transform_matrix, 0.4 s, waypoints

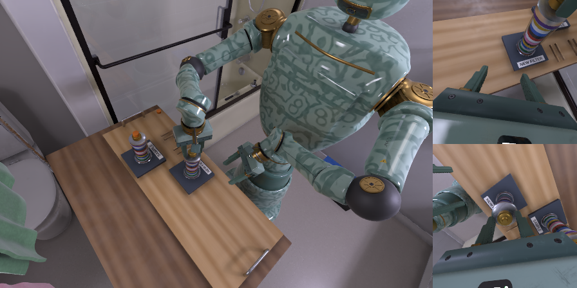R 483 -129 1014, 1 1 -100, 94 -35 0, 44. L 401 -13 939, 60 -32 -74, -49 -87 -2, 71. Base. Camera 734 177 1597, -46 -38 -80, -74 67 11
right matrix: 0.353 0.936 0.008 0.483 0.936 -0.353 0.009 -0.129 0.011 0.004 -1.000 1.014; gripper: 0.044
left matrix: 0.636 -0.491 0.596 0.401 -0.377 -0.871 -0.315 -0.013 0.673 -0.024 -0.739 0.939; gripper: 0.071
base: 0.000 0.000 0.000

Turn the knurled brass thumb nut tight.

right matrix: -0.177 0.984 0.007 0.483 0.984 0.177 0.008 -0.129 0.007 0.009 -1.000 1.014
left matrix: 0.639 -0.484 0.597 0.401 -0.376 -0.874 -0.307 -0.014 0.671 -0.028 -0.741 0.939
